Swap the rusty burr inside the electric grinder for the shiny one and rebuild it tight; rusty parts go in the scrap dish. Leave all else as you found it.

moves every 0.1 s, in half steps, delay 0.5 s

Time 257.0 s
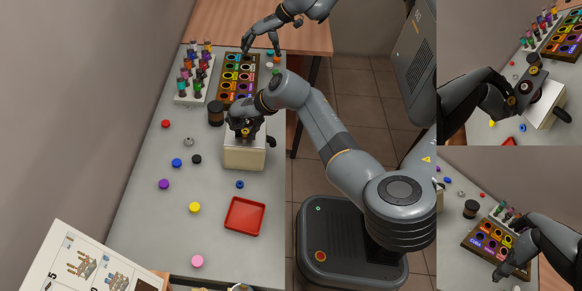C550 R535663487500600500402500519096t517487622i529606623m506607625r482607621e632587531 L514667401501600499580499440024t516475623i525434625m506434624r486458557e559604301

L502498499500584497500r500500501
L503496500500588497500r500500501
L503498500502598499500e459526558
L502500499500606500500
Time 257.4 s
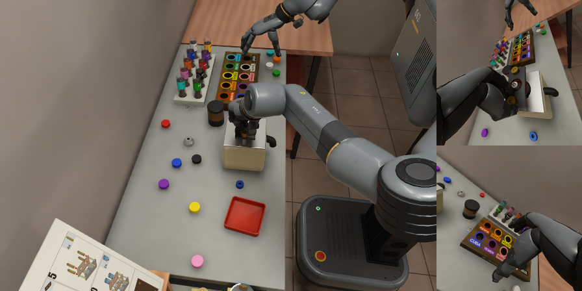C550 R535663487500600500402500519096t517487622i529606623m506607625r482607621e632587531 L514666401501600499530499404025t517474623i525433625m506433625r487459564e558595301

L500500500499610498500
L499502498497608500500e459514593
L499502498497594500500
L500502497497572500500t500498500i500502500m500502500
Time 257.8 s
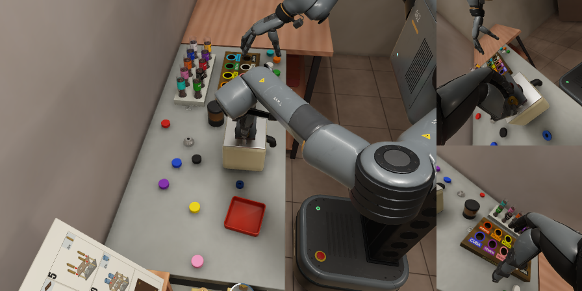C550 R535663487500600500402500519096t517487622i529606623m506607625r482607621e632587531 L514666401500600499469499405025t517474623i525432625m506433625r487460566e552597309

L501508494497546500500t500496500i500505500m500505500
L499510496497526500500t500496500m500505500
L500508497t500501500i500505500m500505500
L502504499498504501500i500501500m500505500
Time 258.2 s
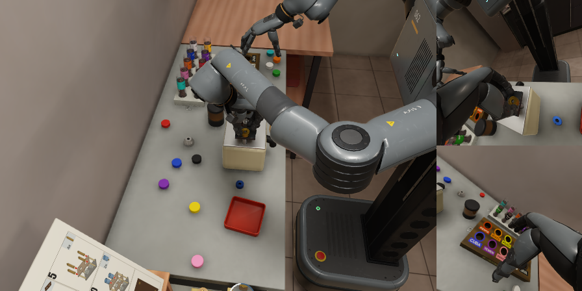C550 R535663487500600500402500519096t517487622i529606623m506607625r482607621e632587531 L514666401499600501411500455025t517474623i525432625m506433625r487460567e543602326

R500500500 Lt500496499i500502499m500501499
Lt501488497i500504498m500503498r500500498
Lt502481495i499507498m500505497r500500497
Lt502486497i500505499m500505498
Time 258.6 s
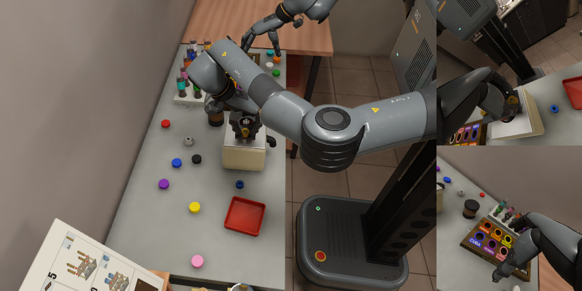C550 R535663487500600500402500519096t517487622i529606623m506607625r482607621e632587531 L514667401500600500400500492020t517473624i525436625m506436625r487460567e540603335

Lr500500497
Lt502487497i499506498m500506498r500500497
Lt502486496i499507498
L502500499500492500500t502484495m500507497r500500497
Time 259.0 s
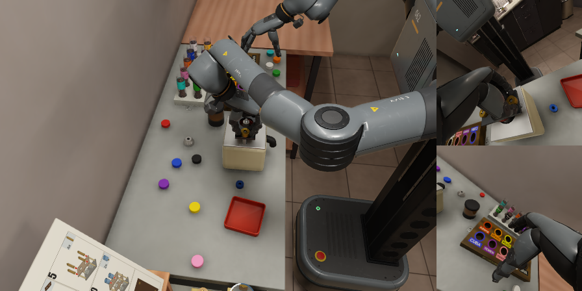C550 R535663487500600500402500519096t517487622i529606623m506607625r482607621e632587531 L514668401499600500400499494019t516473623i525437624m506438624r487460566e540603335

L500502500500464500500i499507498
L501502502500434500500t502483495r500499497e515494451
L503502500501410502500t502482495i499509497m500507497
L503502500501396502500r500499498e533488416
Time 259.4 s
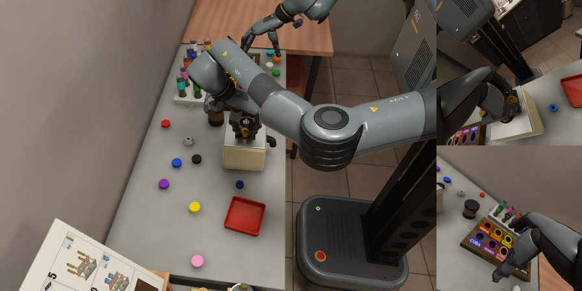C550 R535663487500600500402500519096t517487622i529606623m506607625r482607621e632587531 L514668401499600500400499494017t517472623i525437624m506438624r487460562e540603335

L501502502500392500500r500499498
R501500502 L500502503502392499500t503482495i499508498e543472421
L500504503501398502500
L500504503501404502500e539458446
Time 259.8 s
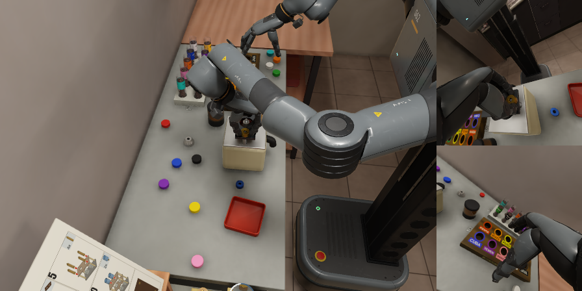C550 R535663487500600500402500519096t517487622i529606623m506607625r482607621e632587531 L514668401499600499405499468017t516471623i525437624m506439624r487459559e542603330

L498504501501414502500
L498504501501422502500
L501504502501428502500e522502476
L501504502500426500500e520552474
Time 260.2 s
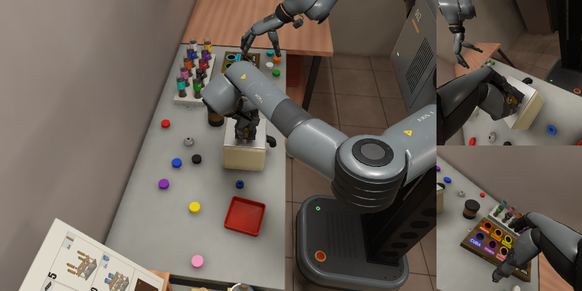C550 R535663487500600500402500519096t517487622i529606623m506607625r482607621e632587531 L514668401500600499455499411017t516472623i525438624m506439624r487458557e550599312

Re500502500 L500504503500418500500e520586480
L498504501501410502500e512588493
L498504501500402503500
L498502501500394503500
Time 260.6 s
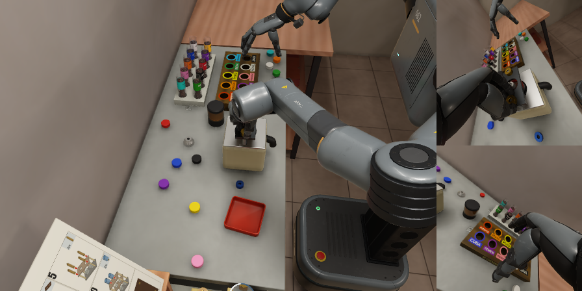C550 R536663487500600500402500519096t517487622i529606623m506607625r482607621e632587531 L514668401500600499519499402017t516472623i525438624m506439624r487458556e556591304

L497502500500388503500t505482495r500499500
R497500500 L497502500498392501500t504487497i500505498m500505498e458556576
L497502500497404502500t501496499i500502499m500502499r500500501
L499502498497422502500t499501500i500499500m500499500r500501500
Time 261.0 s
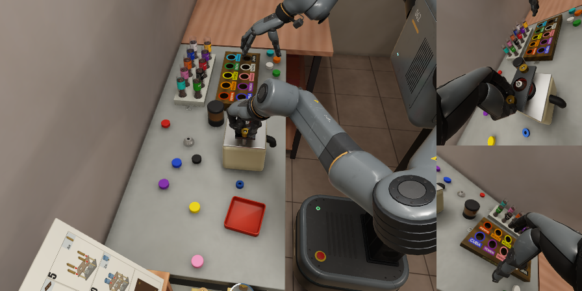C550 R535663487500600500402500519096t517487622i529606623m506607625r482607621e632587531 L514668401502600500571499430017t515472623i525438624m506439624r487458556e560605300

R500500500 L499498498498456501500t499501500i500499500m500499500
L499496498497492500500t500502500i500498500m500498500
L500496500497530500500i500498500m500498500e504478476
L500496500500560500500t500501500i500498500
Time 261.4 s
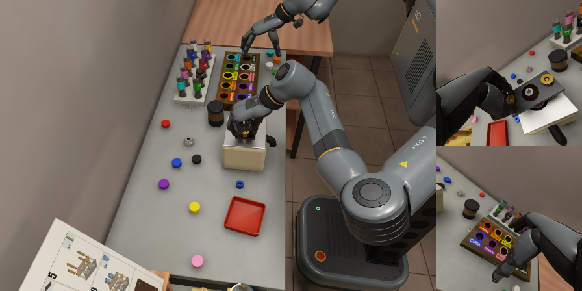C550 R535663487500600500402500519096t517487622i529606623m506607625r482607621e632588531 L514668401501600501600499502017t516472623i525438624m506438624r486457556e554618311

L500496500500586500500t500501500
L502496499500602500500
L502496499502610499500t501500500i500498500m500499500r500500502e541440430
L501496502502610499500t501499500m500498500r500501505
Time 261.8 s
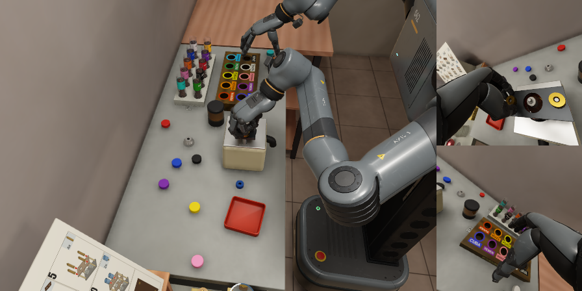C550 R535663487500600500402500519096t517487622i529606623m506607625r482607621e632588531 L513668401501600501594499535021t515474623i525437624m506436624r487458556e551623319

R501500502 L500494503502602499500r500501507
L501496502502594499500t501499500i500499500r500502506e503440490
L500498500502588499500r500501505
L497498500501582502500
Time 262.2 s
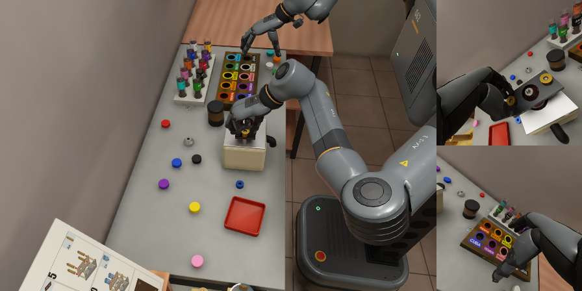C550 R535663487500600500402500519096t517487622i529606623m506607625r482607621e632588531 L513667401501600499597499478024t515475623i525435624m506435624r487458556e556615306

L497498500502580499500r500500502
L500496500502584499500e469496535
L501496502502588499500
L501498502500596500500r500500501
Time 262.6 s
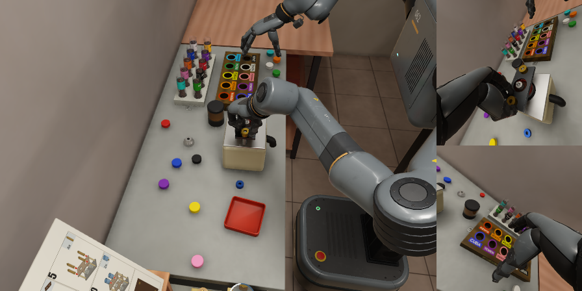C550 R535663487500600500402500519096t517487622i529606623m506607625r482607621e632587531 L514667401501600499555498417025t516474623i525433624m506433624r487459563e560602300

L502498499499602498500e454526568
L502498499499610498500
L500500500499612498500e456516590
L500502500499604498500
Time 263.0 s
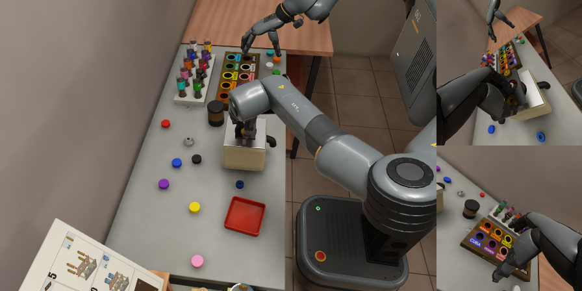C550 R535663487500600500402500519096t517487622i529606623m506607625r482607621e632587531 L514666401500600499497499400025t516474623i525433624m506433624r487460566e556597304

R500500500 L499502498497586500500
L499504496497564500500t500495500i500504500m500504500
L499508496497538500500
L499508498498518501500t501500500m500504500
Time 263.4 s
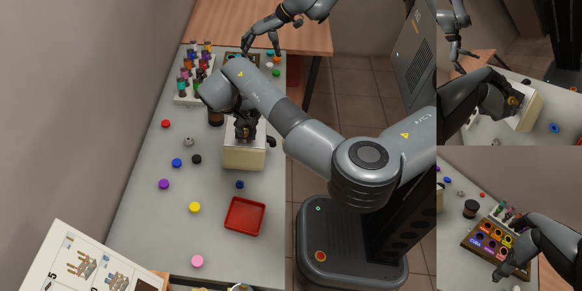C550 R535663487500600500402500519096t517487622i529606623m506607625r482607621e632587531 L514666401499600500430499429025t516474623i525433624m506433624r487460567e547603318

L500506500498506501500i500504500m500504500
Li500499500m500504500
Lt500492499i500501500m500501500r500500499
L499500498t501485496i500504498m500503498r500500497
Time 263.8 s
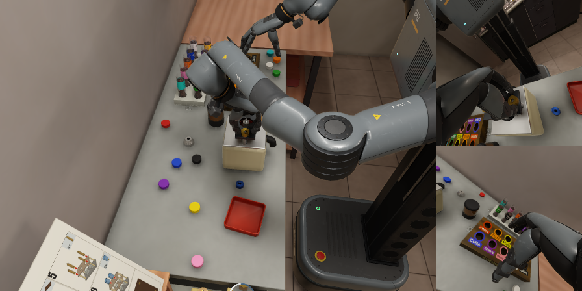C550 R535664488500600500402500519096t517487622i529606623m506607625r482607621e632588531 L514667401500600501401500485024t516474623i525433624m506434624r487460567e541605333

L499500498500486500500t501484496i500506498e503492488
L503500500500456500500t501489497i500504499r500500497
L503500500500426500500t501489497i500505499m500505498r500500497
L504500502500404500500t501488497r500500497e528494422
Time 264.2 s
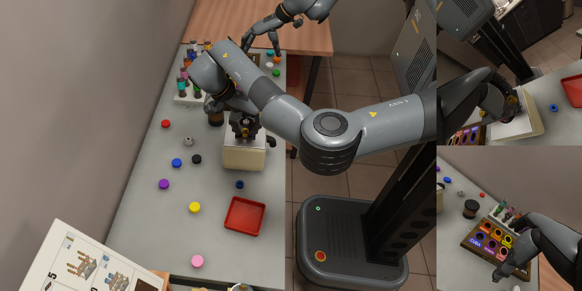C550 R535663487500600500402500519096t517487622i529606623m506607625r482607621e632588531 L514668401500600500400500493020t517474624i525437625m506438625r487460567e541606335

L502500503501394502500t502486496i499507498m500506498r500500497
L502502503501390502500t502484496r500500497e542478414
L502502503501392502500t502483495i499507498m500507497
L502502503500398500500r500499498
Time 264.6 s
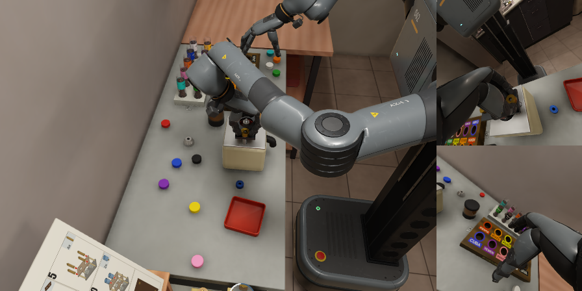C550 R535664487500600500402500519096t517487622i529606623m506607625r482607621e632588531 L514668401499600500402499479017t516471623i525436624m506437624r487460564e541605332

L500504503500406500500r500499498
L500504503501414502500t503482495
L500502503501420502500
Re501500502 L501502504501422502500m500506498r500499499e524530476
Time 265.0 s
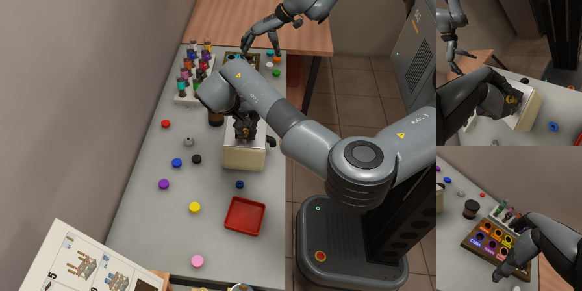C550 R535663487500600500402500519096t517487622i529606623m506607625r482607621e632588531 L514668401499600499444498417017t516471623i525437624m506438624r487460560e548602315

L501504504501418502500e524578482
L500502503501410502500e518592494
L498502504501402502500
L498502504500394503500
